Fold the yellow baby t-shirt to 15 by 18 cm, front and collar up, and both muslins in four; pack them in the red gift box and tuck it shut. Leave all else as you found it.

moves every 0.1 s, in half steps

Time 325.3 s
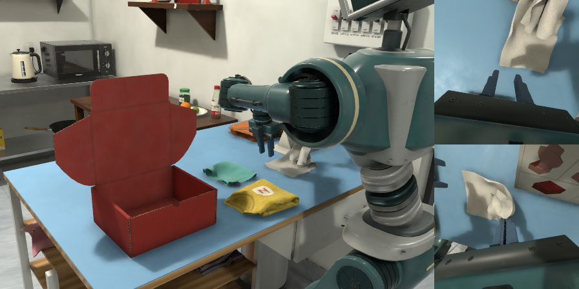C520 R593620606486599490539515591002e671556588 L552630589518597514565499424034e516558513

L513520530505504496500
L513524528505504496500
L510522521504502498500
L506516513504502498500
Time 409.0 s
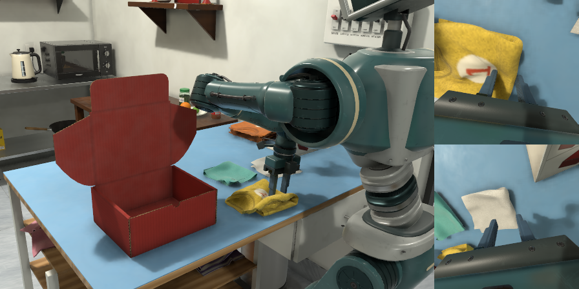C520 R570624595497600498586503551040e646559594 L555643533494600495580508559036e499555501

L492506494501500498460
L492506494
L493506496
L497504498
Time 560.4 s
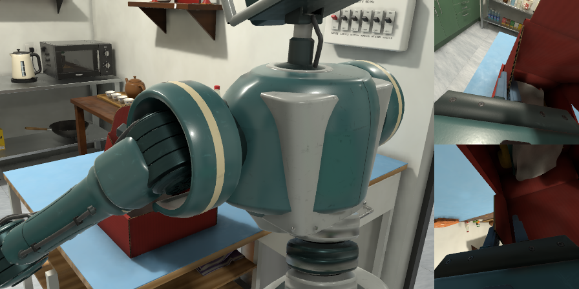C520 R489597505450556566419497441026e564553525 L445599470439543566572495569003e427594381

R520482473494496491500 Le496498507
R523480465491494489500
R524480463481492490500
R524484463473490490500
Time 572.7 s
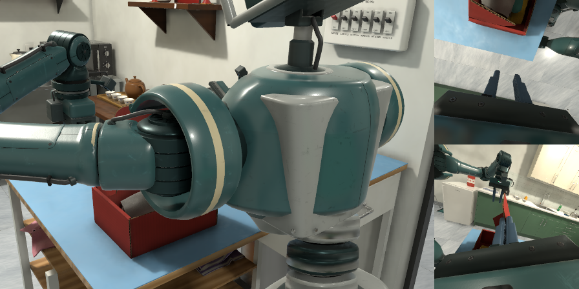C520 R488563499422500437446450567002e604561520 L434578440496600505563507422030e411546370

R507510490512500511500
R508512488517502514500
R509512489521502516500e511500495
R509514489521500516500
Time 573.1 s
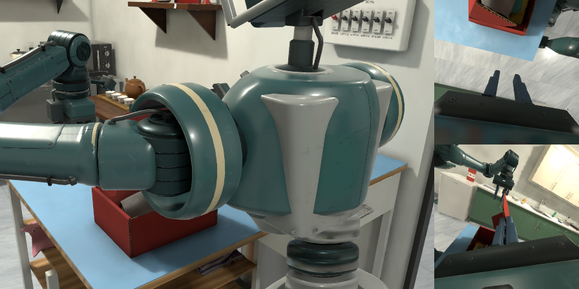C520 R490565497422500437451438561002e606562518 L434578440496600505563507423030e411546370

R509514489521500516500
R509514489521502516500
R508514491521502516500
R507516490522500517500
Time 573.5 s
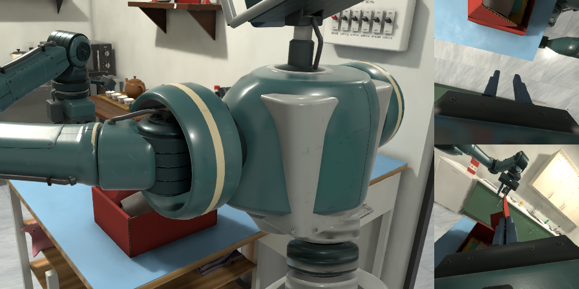C520 R492568494422500437460423550002e609563517 L434578440496600505563507423030e411546370

R507516490522500517500
R507514493521500519500
R507514493521502519500
R508516491521502516500
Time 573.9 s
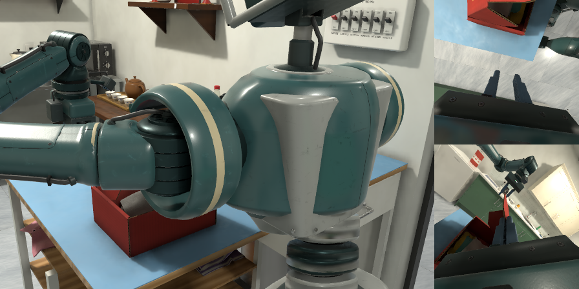C520 R494571492422500437469413538002e610565516 L434578440496600505563507423030e411546370

R508516491521500516500
R506516492522500517500
R506516492522500517500
R506516492521500516500
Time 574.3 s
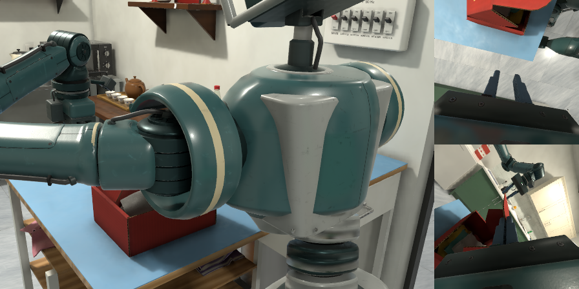C520 R495575490422500437480405524002e612567515 L434578440496600505563507423030e411546370

R504516493521500516500
R504516493519500518500
R503514495517500514500
R502510497512500511500
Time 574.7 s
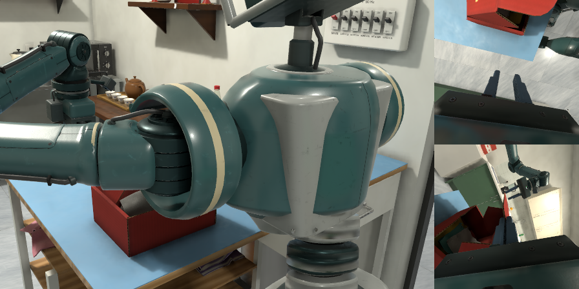C520 R497578488422500437493401509002e613569513 L434578440496600505563507423030e411546370

hold
R500502500503500502500
hold
R500500500
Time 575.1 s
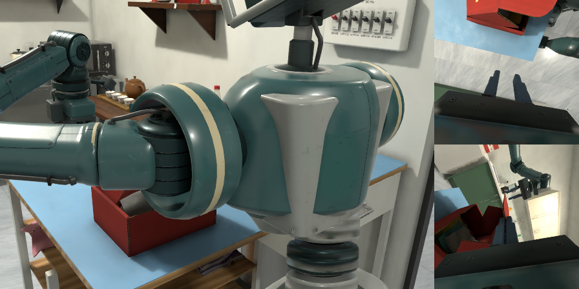C520 R497579488422500437495400506002e613569513 L434578440496600505563507423030e411546370

hold
R501502498505500503500
R502506497509500508500
R502510497514502512500
R503514495519502515500
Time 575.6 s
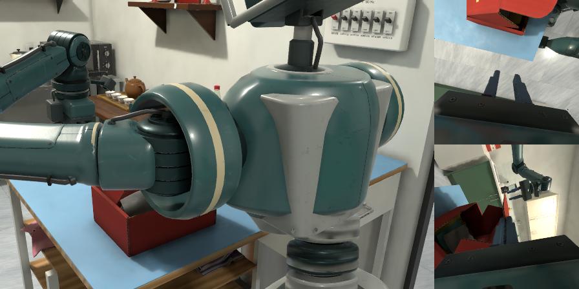C520 R497580487422500437500400500002e613570513 L434578440496600505563507423030e411546370

R503516495521500516500
R502516497522500517500
R502516497522500517500
R502516497521500516500
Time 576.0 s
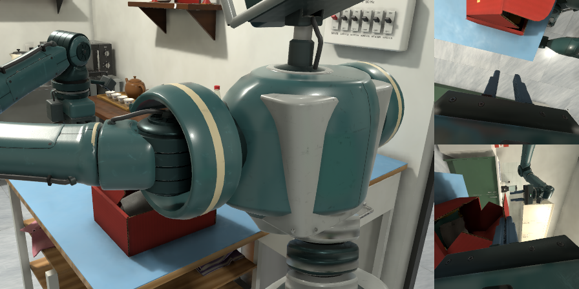C520 R498583486422500437511402486002e614572512 L434578440496600505563507423030e411546370

R502518497521500516500e501504498
R502518497521500516500
R501516498521500516500
R501518498521500516500
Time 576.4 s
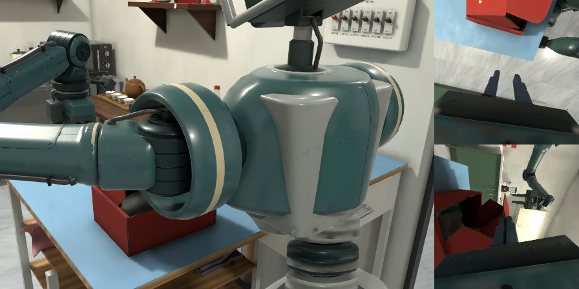C520 R498587486422500437524408470002e614574511 L434578440496600505563507423030e411546370

R501516498521500519500
R500516500519500518500
R500516500521502516500
R500516500521502516500
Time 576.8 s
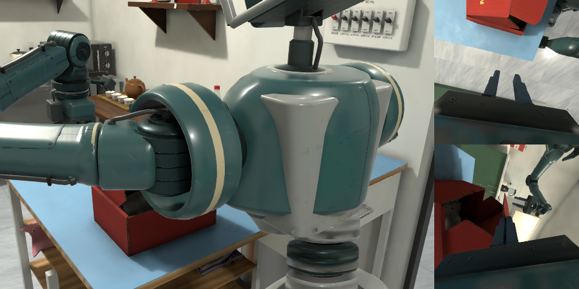C520 R499591486422500437534415459002e614576510 L434578440496600505563507423030e411546370

R500516500521500516500
R499516502522500517500
R499514502521500516500
R499514502521500516500
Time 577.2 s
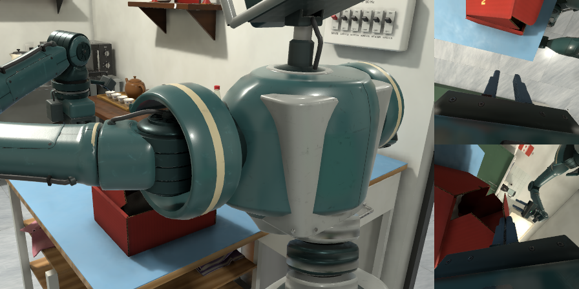C520 R498594486422500437544429445002e614579509 L434578440496600505563507423030e411546370

R499512502517500514500
R500510500512500511500
hold
hold
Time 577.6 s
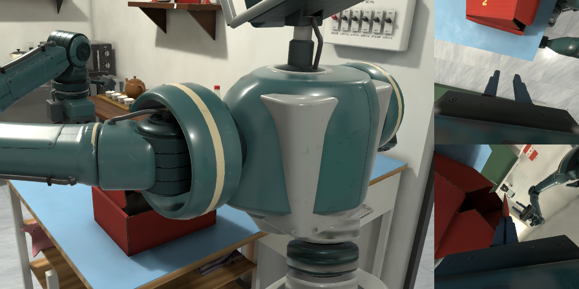C520 R498596486422500437549438439002e613581508 L434578440496600505563507423030e411546370

hold
R500504500505500503500 L509500504502500501536
R500508500507500507500 L519500508503500502500
R500514500511500509500 L530500513505502503500
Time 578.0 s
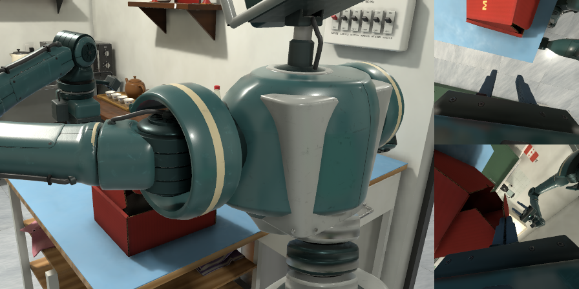C520 R498598486422500437551442437002e613582508 L437578441494600507563509423046e411546371

R500516500514500512500 L538502518507502504500
R503516499514500512500 L543502519507500504500
R503516499514502512500 L542504520507500504500
R500514500514502512500 L541504522507500504500
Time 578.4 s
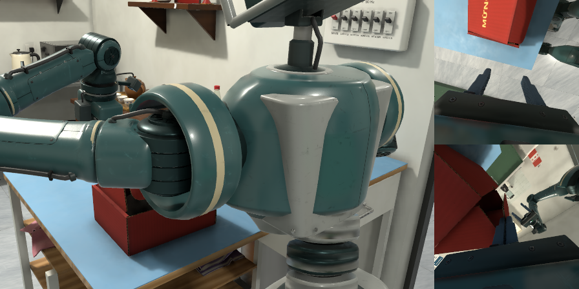C520 R499601486422500438555453431002e613584506 L446579446491599512562515423066e411546377

R500510500512500511500 L539504521507500504500
R500508500509500508500 L538504523508500506500
R500508500507500504500 L538506523509500508500
R500506500507500504500 L538508525509500508500
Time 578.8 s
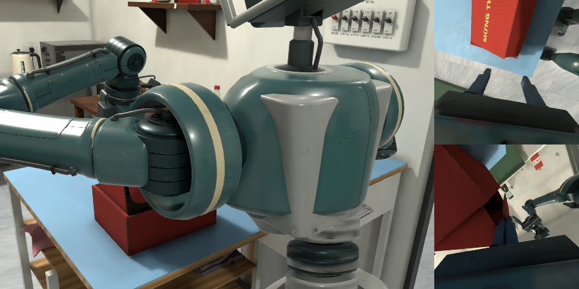C520 R499603486422500438557460429002e613586506 L454580450486598517561522424066e412545386

R501506498505500503500 L538512525510500507500
R501506498505500503500 L537514524510500507500
R500506500505500503500 L537514524510500507500e511492541
R500506500504500505500 L536516526510500507500e512484539
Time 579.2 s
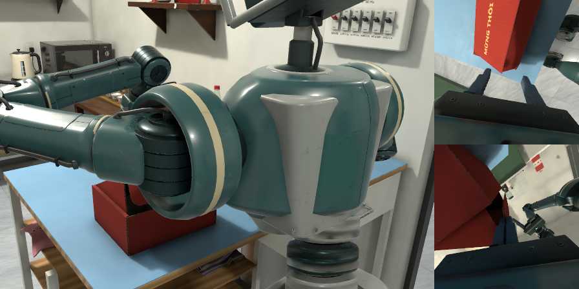C520 R499604485422500438558464427002e613586505 L463583456480595525560532426066e415545396

R500504500504500505500 L534518525509502508500e516480542
R500502500505500503500 L534518525509502508500e514484540
R500502500505500503500 L531518525510500507500
L528520526510500507500
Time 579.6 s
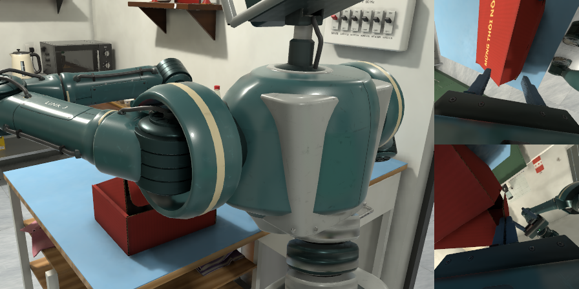C520 R499605485422500438559467426002e613587505 L469587461475592531557540428066e418542406

L527522525508500506500
L523524527508500506500
L521526530507500507500
L518530531507500507500
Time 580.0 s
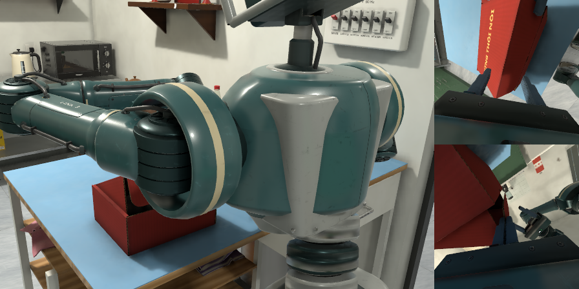C520 R499605485422500438559467426002e613587505 L475593468470588537555548431066e423544415

L516530530508500506500
L512524525507500504500
L508518517
L504510508502500501500
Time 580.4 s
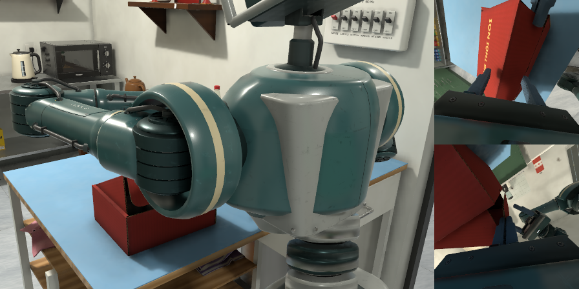C520 R499605485422500438559467426002e613587505 L478598473468586540553552433066e426547420

L501502503
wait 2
L499502502
L496504502500502500500
L496506502
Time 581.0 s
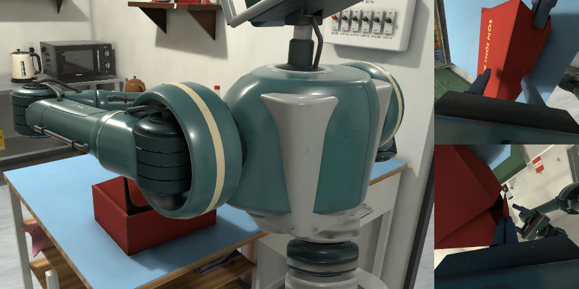C520 R499605485422500438559467426002e613587505 L477598473468585541553552433066e426548420

L496508502
L493510503498502499500
L492510504
L494508506
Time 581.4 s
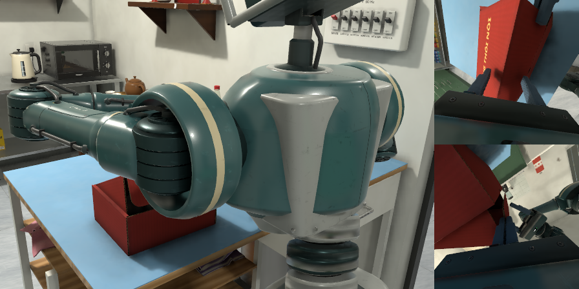C520 R499605485422500438559467426002e613587505 L476600474468586541553551432066e426549419

L495508504498502499500
L496508502
L496504502
hold
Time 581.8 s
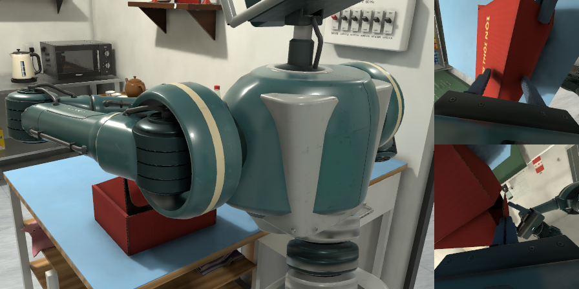C520 R499605485422500438559467426002e613587505 L475602475469586540552551431066e425549418

L500500500
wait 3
L500502500
L499504502
L498506503502500501500
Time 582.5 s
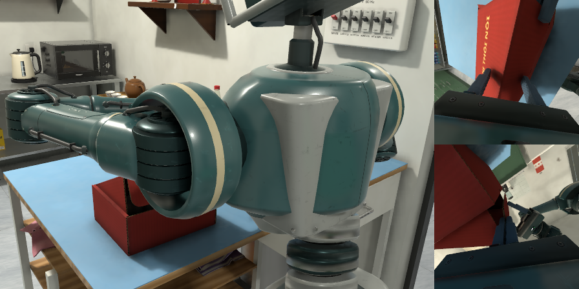C520 R499605485422500438559467426002e613587505 L475602475469586540552551431066e425550418

L497506501
L497506501502500501500
hold
L498504503
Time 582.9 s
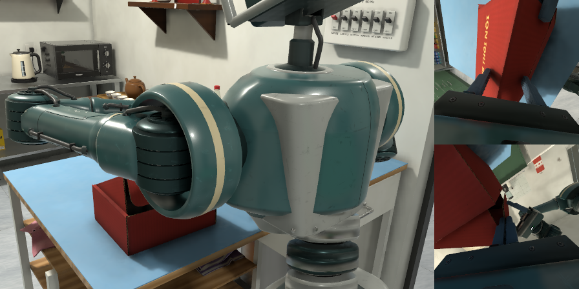C520 R499605486422500438558467426002e613587505 L475603475469585541552552432067e425550418

hold
L499504502
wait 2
R502498497502498501510
R502498497502498501507
hold
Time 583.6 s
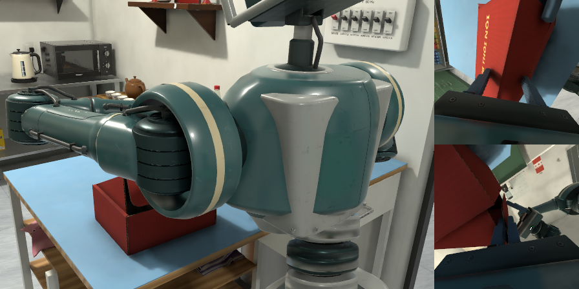C520 R499605485422500438559468426008e613587504 L475603475469586541552552432067e425550418

hold
R500500500
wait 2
R505500503
R510500507
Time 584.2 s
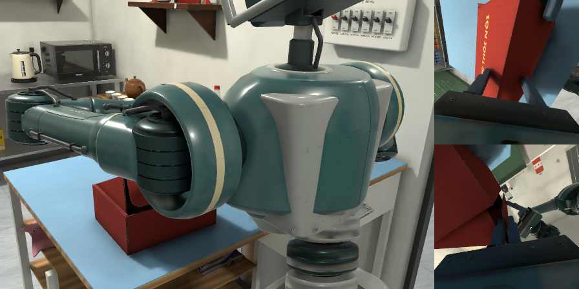C520 R500605486422500437559468426008e613587504 L475603475469586541552552432067e425550418

R517500514 L497502501
R522500517
R524500518
R524498518
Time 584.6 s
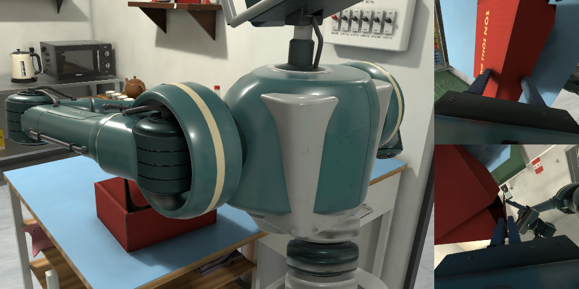C520 R504605489422500438559468426008e616584504 L475603475469586541552552432067e425550418

R522500517
R521502516e511484502
R521500519
R521500519
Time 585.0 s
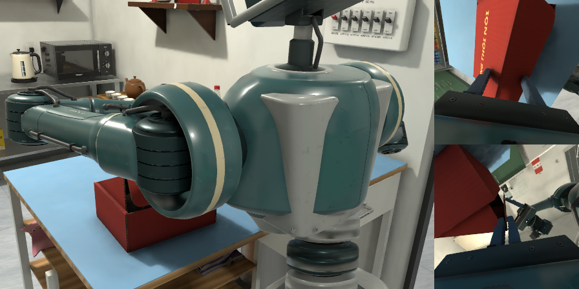C520 R509605493422500438559468426008e619581504 L475604475469586541552552432066e425550418

R522500517
R521500516
R517500514
R511500509
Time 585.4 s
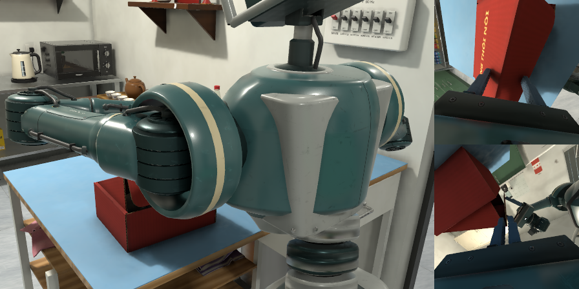C520 R513605496422500438559468426008e621579504 L475604475469586541552552432066e425550418

R506500506
hold
hold
hold
R499498504504496501540
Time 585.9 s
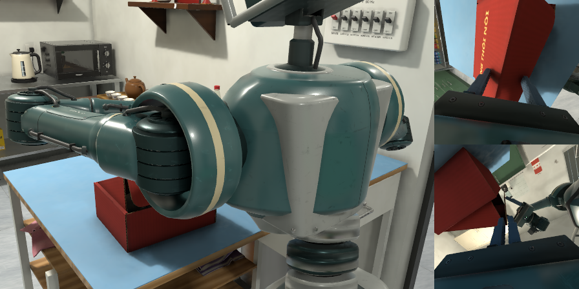C520 R514605497422500438559468426008e621578504 L475604475469586541552552432066e425550418

R497492512513492502540
R492488519519486503540
R490486522526484505540
R488486526528482504540
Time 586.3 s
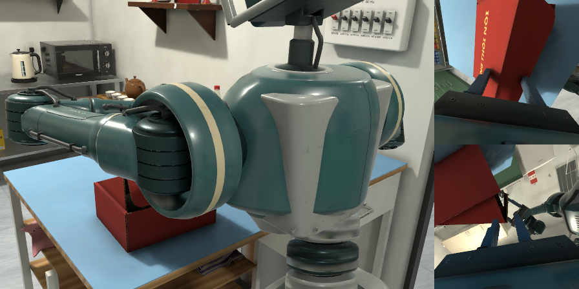C520 R512602501428508431567480428036e617579507 L475604475469586541552552432066e425550418

R487486527528482504533
R484488528528482504500
R482490527528482504500
R481490528526482505500
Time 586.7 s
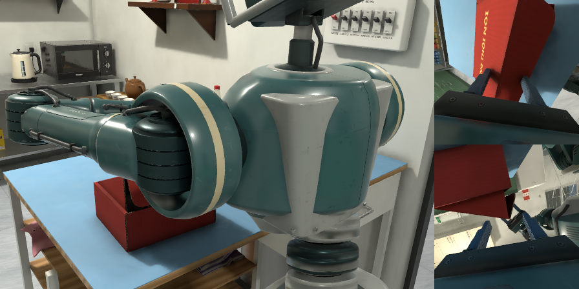C520 R509600507438521425577498436069e608580512 L475604475469586541552552432066e425550418

R478492529526482505500
R473494530528482504500
R470494531528482504500
R467494531528482504500
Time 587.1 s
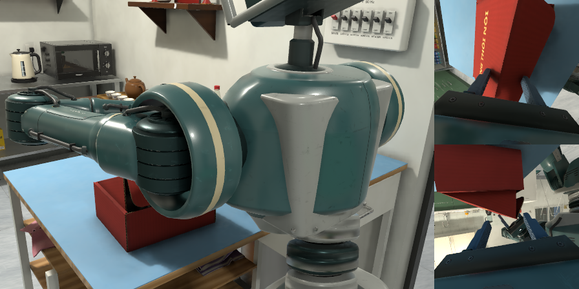C520 R504598514448535422585513449069e595579517 L475603475469586541552552432066e425550418

R464496529528482504500
R460498528528482504500
R460498528528482504500
R459500526528482504500
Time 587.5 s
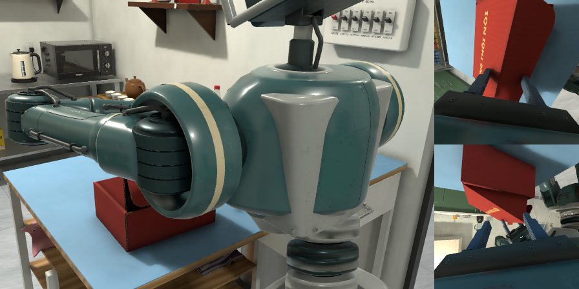C520 R495597520458550425591526466069e580576520 L475603475469586541552552432066e425550418

R457504525527482506500
R452506521527482506500
R447508518528484504500
R442510515528484504500
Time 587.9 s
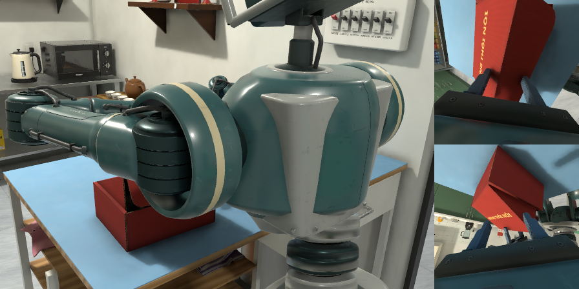C520 R485598525465564431593535486069e565571521 L475604475469586541552552432066e425550418

R437510511530482505500
R435510507530482505500
R437512501528482504500
R445512497528482504500
